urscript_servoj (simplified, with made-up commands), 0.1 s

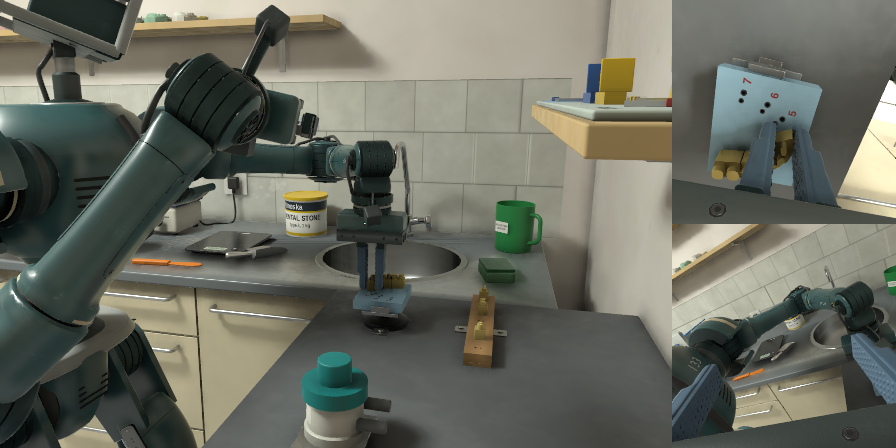R joints 60 31 -24 102 -47 77 -25, 387 -60 365, -32 95 -7, 93 29 -23, 110. L joints 80 53 -77 111 -94 97 -28, 429 229 75, 0 0 -100, -99 -10 0, 16. Torso joints 405. Base. Camera 722 -662 384, -36 91 -22, 93 37 -1
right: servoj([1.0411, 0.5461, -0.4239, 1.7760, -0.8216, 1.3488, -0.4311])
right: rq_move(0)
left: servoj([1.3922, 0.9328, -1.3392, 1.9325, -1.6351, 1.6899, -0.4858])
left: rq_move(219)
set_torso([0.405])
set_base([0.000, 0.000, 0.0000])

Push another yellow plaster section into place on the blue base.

right: servoj([1.0416, 0.5450, -0.4248, 1.7731, -0.8221, 1.3498, -0.4322])
left: servoj([1.3803, 0.9326, -1.3449, 1.9297, -1.6466, 1.6782, -0.4891])
left: rq_move(255)
